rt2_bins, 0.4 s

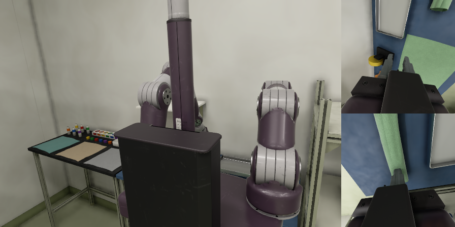R 466 -135 868, 1 0 -100, 100 -1 1, 0. L 506 190 970, 46 -1 -89, -89 0 -46, 31. Base. Camera -503 -240 1480, 82 51 -27, 51 -86 -6

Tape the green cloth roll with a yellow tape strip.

0 128 128 128 128 128 128 255 147 190 128 128 97 128 180 128 128 128
